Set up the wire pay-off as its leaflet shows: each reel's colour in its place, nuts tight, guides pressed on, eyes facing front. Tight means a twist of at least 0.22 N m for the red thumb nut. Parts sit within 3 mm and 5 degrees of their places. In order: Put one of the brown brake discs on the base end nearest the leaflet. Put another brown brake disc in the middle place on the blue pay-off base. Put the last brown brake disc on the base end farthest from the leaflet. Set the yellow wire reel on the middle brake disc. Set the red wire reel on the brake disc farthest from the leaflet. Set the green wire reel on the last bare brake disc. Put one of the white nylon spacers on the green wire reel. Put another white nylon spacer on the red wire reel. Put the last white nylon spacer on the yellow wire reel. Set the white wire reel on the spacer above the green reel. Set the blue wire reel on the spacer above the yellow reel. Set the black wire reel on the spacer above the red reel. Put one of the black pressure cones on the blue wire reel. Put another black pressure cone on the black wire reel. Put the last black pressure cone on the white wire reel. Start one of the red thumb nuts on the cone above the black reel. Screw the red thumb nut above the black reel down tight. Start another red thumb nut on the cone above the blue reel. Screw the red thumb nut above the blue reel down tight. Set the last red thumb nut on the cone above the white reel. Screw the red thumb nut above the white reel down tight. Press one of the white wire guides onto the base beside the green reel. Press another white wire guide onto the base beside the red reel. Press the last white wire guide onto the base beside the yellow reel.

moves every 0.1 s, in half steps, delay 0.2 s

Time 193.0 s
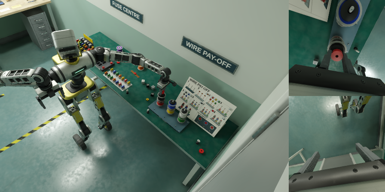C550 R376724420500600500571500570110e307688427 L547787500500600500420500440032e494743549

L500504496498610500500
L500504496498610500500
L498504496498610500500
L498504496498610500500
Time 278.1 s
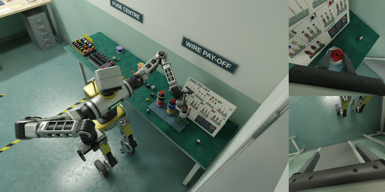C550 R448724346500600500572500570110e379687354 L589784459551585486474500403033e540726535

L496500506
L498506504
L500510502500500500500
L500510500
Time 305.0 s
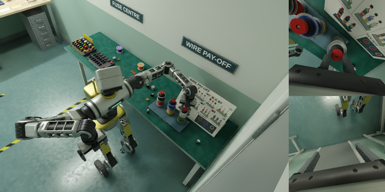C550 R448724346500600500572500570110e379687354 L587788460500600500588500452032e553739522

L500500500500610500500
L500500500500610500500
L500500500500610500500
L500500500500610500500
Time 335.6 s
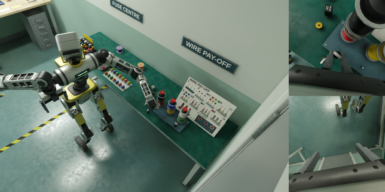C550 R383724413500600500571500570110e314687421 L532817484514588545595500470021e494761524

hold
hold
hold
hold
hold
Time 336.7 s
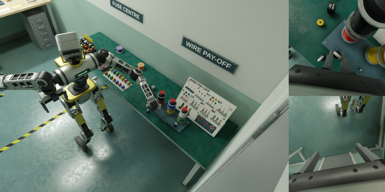C550 R383724413500600500571500570110e314687421 L533817483512588545597500474021e494761522

L508518527500502500500
L505522514
L502524504
L500520500
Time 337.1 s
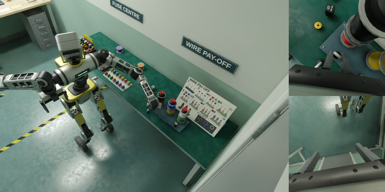C550 R383724413500600500571500570110e314687421 L534821488512588545596500474021e494762526

L498512500
hold
hold
hold
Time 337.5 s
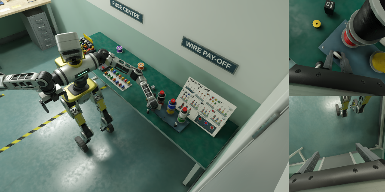C550 R383724413500600500571500570110e314687421 L534824488513588545596500473021e494763526

L498510500
L496520502
L494524502
L492526503
hold
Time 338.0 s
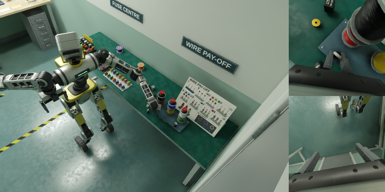C550 R383724413500600500571500570110e314687421 L534825488513588545596499473021e493764526

L490522503
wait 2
L494510502
L498500500
L498498498
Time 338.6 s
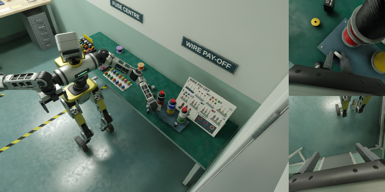C550 R383724413500600500571500570110e314688421 L534826488514588546596499473021e493764525

hold
hold
hold
L498500500
L498500500498498500515
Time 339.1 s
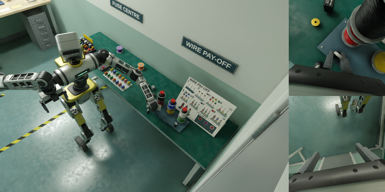C550 R383724413500600500571500570110e314687421 L534826488513588546596500473021e493764525

hold
hold
L500500500
L500496498
L499474492
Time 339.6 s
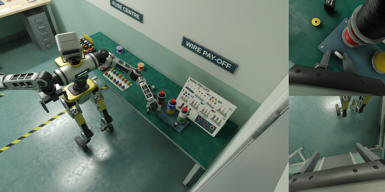C550 R383724413500600500571500570110e314687421 L534826488513588545596500474036e493764525

L497448486
L495422482
L489412479500502500504
L465446480500512500500e512476507
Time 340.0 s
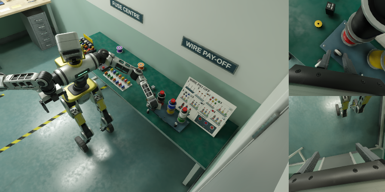C550 R383724413500600500571500570110e314687421 L533816485513588545597499474036e495760525

L441494482500520502500e505498518
L439524488502520502500e499514516
L452528491500516500500
L476518493500508500500
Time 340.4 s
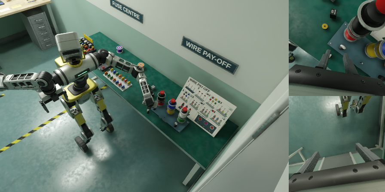C550 R383724413500600500571500570110e314687421 L523811482517588543593500463040e496759527

L492506498
hold
L500500500
L502502500
L502516500
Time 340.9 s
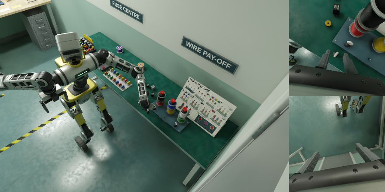C550 R383724413500600500571500570110e314687421 L520813481519588543591500460040e495760528

L502530500500502500500
L500538500
L500538500
L500538500
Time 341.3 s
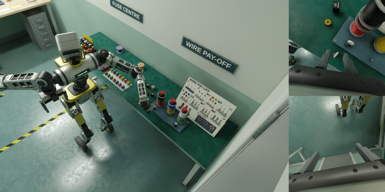C550 R383724413500600500571500570110e314687421 L521817481519588543591500459040e495762527

L500536500
L500534500
L500530500
L500518500
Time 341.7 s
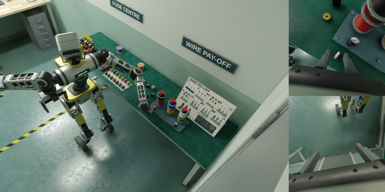C550 R383724413500600500571500570110e314687421 L520825481519588543591500459040e493765526

L500506500
hold
L500500500500500500460
hold
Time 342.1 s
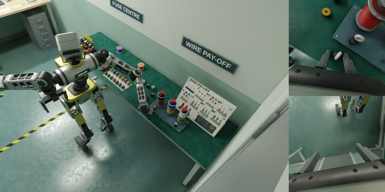C550 R383724413500600500571500570110e314687421 L520828481519588543591500459040e493766526

hold
hold
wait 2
L504474498500504500500
L508452499500508500500
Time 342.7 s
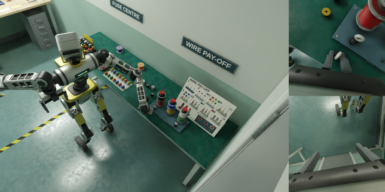C550 R383724413500600500571500570110e314687421 L520828481519588543591500459021e493766526

L514448495500518500500
L522460493500528500500
L529466492500534500500
L529468490500536500500
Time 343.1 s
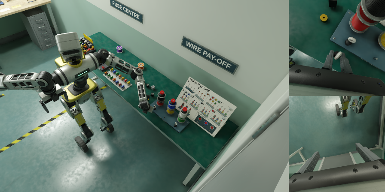C550 R383724413500600500571500570110e314687421 L523820480524588540587500450021e495761528

L527468490500536500500
L527472490500536500500
L527476490500536500500
L527480492500536500500
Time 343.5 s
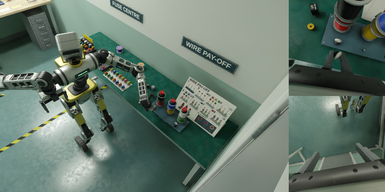C550 R383724413500600500571500570110e314687421 L529812478534588532568500427021e497757531

L527484490500536500500
L527488490500534500500
L527494488500534500500
L527498490500536500500
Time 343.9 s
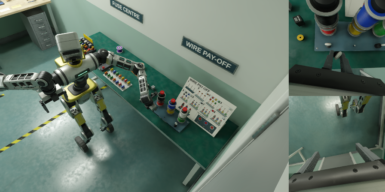C550 R383724413500600500571500570110e314687421 L535809475541588522546500411021e498754534

L527504490498536500500
L525508488498536498500
L525514490500534498500
L523518489500536500500
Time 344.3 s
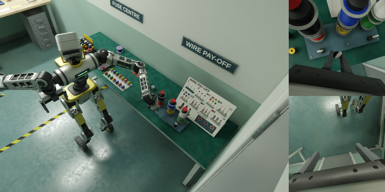C550 R383724413500600500571500570110e314687421 L540809473545589511525500403021e499753537

L525522490500536500500
L525524490500534500500
L523524489500534500500
L521520489498534500500
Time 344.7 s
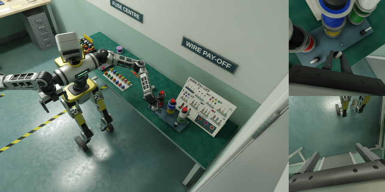C550 R383724413500600500571500570110e314687421 L546814471547588498495500400021e499754540

L519516491498528500500
L512512493500518500500
L506506496500510500500
hold
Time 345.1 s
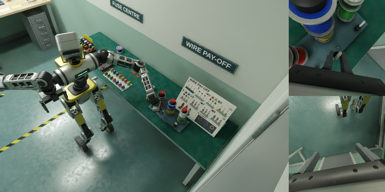C550 R383724413500600500571500570110e314687421 L550817469546588489476500403021e499755541

hold
hold
L516506497500498500500
L531512492
